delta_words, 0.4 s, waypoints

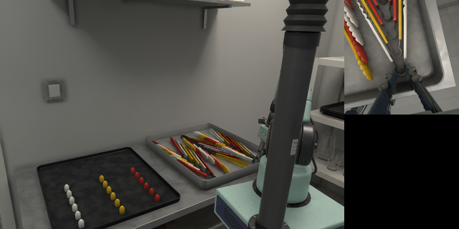R 434 584 1136, -12 98 14, 84 3 54, 25. Base. Camera 614, 1 31 95, 100 -3 0

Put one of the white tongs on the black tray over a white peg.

R up 16 close 25 B500500500
